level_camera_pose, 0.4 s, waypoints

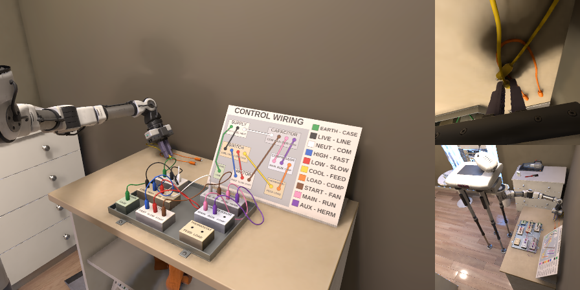R -207 538 1171, 41 83 -36, 66 0 75, 11. Base. Camera 560, 0 39 92, 100 -1 0
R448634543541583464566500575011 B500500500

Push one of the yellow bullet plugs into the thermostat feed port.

R448621542529590467576500565000
